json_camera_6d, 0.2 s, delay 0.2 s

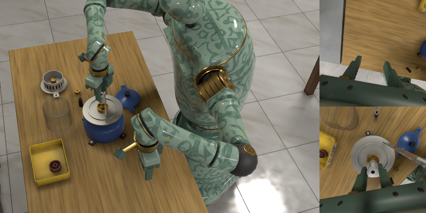R -215 -43 1570, -4 65 76, 48 -65 59, 26. L -43 184 1286, -5 65 76, -31 -73 61, 55. Base. Camera 1361, 5 -66 -75
{"right": {"position": [-0.215, -0.043, 1.570], "rotation": [-0.877, -0.387, 0.284, 0.478, -0.650, 0.590], "gripper": 0.026}, "left": {"position": [-0.043, 0.184, 1.286], "rotation": [-0.951, 0.200, -0.236, -0.305, -0.734, 0.607], "gripper": 0.055}, "base": [0.000, 0.000, 0.000]}

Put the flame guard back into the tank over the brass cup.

{"right": {"position": [-0.216, -0.026, 1.589], "rotation": [-0.878, -0.387, 0.283, 0.477, -0.650, 0.591], "gripper": 0.000}, "left": {"position": [-0.043, 0.184, 1.286], "rotation": [-0.951, 0.200, -0.236, -0.305, -0.733, 0.607], "gripper": 0.055}, "base": [0.000, 0.000, 0.000]}
